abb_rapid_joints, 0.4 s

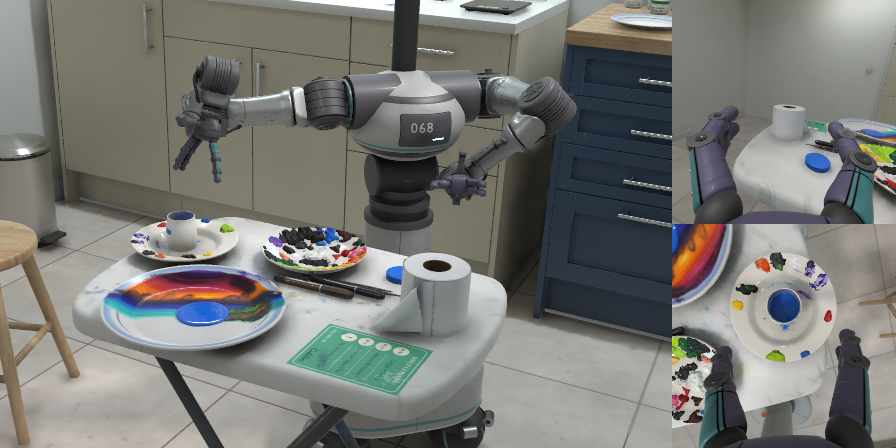R joints 121 106 92 112 -104 -113 146, 200 -472 140, 18 -27 -95, -84 -54 0, 83, tips 0 -50 96, 8 50 97, -8 49 97. L joints 103 4 45 124 -22 104 42, 351 -35 126, 87 -41 26, -43 -90 0, 74, tips 0 43 96, 8 -42 97, -8 -42 96. Torso joints 80. Camera 1706 -710 656, -88 29 -38, 30 95 3
T_ROB_R: MoveAbsJ [121.5,106.3,91.9,111.9,-104.2,-113.3,145.6], vmax, fine, tool0;
T_ROB_R: g_MoveTo 83.2;
T_ROB_R: Set_thumb [0.0,-50.4,96.2];
T_ROB_R: Set_index [7.6,49.7,97.2];
T_ROB_R: Set_middle [-7.6,48.8,97.2];
T_ROB_L: MoveAbsJ [103.5,4.0,44.9,123.9,-22.5,103.8,42.2], vmax, fine, tool0;
T_ROB_L: g_MoveTo 74.0;
T_ROB_L: Set_thumb [0.0,43.2,95.7];
T_ROB_L: Set_index [7.6,-41.8,96.6];
T_ROB_L: Set_middle [-7.6,-42.4,96.2];
Set_torso [80.2];

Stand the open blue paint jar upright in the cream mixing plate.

Stop;
